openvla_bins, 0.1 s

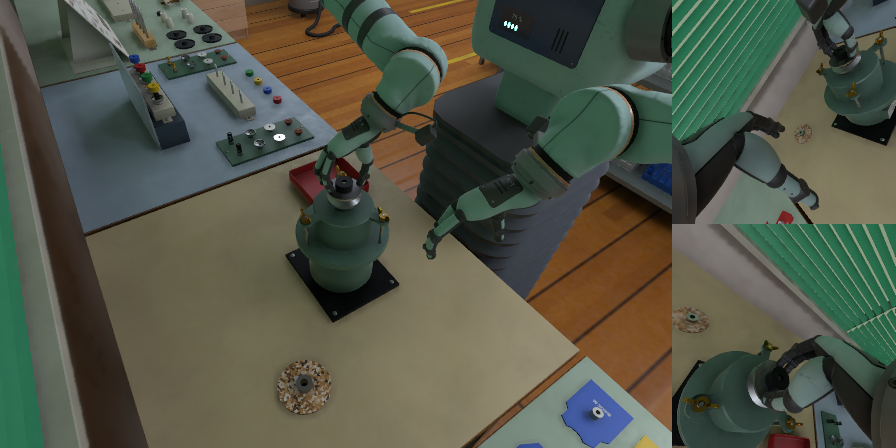R 15 -69 678, -1 69 73, -98 13 -14, 37, tips 13 14 104, 20 64 105, 5 64 105. L 172 24 545, -1 69 73, 97 -15 16, 81, tips 13 10 103, 20 -89 104, 5 -89 105. Base. Camera 686, 2 -69 -73

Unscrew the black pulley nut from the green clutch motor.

128 128 128 128 128 128 88 128 129 128 128 127 128 128 127 128 128 128 128 128 128 128 255 128 128 128 128 128 128 128 128 128 128 128 128
